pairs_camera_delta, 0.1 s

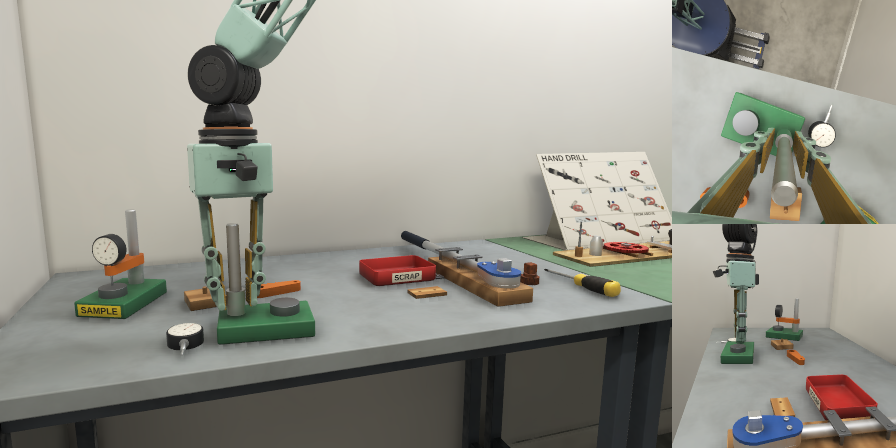R -165 111 788, 1 98 17, -92 8 -39, 38. Camera 317, -1 -98 -18

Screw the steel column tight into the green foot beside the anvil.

position x=+0 y=+0 z=+0 rotation rx=-0.2 ry=-19.5 rz=-3.5
